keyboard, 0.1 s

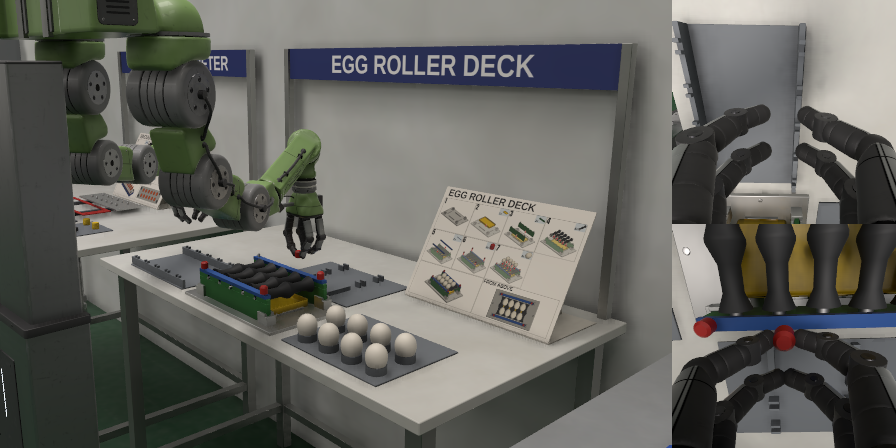R -76 459 1665, 0 100 -1, -65 1 76, 12, tips 18 -13 146, 18 15 146, -18 6 143, -18 -6 143. L -418 446 1984, 0 100 0, 76 0 65, 22, tips 18 18 147, 18 -19 147, -18 -19 147, -18 19 146. Base. Camera 1434, 0 23 97, 100 0 0

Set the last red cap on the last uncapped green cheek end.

R> a15 w19 x12 L> x1
